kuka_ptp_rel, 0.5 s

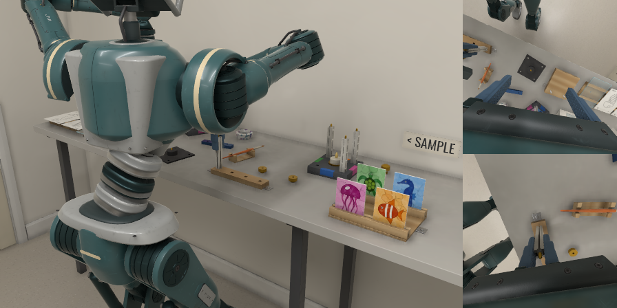R joints 102 14 -111 108 -85 70 10, 369 -7 94, 1 -1 -100, 99 -16 1, 15. L joints -24 130 38 118 126 -80 46, 367 255 285, 0 0 -100, 0 100 0, 110. Torso joints 375. Base. Camera -747 -707 562, 81 47 -35, 50 -87 -1

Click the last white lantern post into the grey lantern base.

R: PTP_REL {A1 4.80, A2 5.57, A3 4.16, A4 1.27, A5 5.69, A6 5.15, A7 -5.03}
R: GRIP(7.5)
L: PTP_REL {A1 -0.04, A2 0.12, A3 0.06, A4 -0.03, A5 0.06, A6 0.02, A7 0.06}
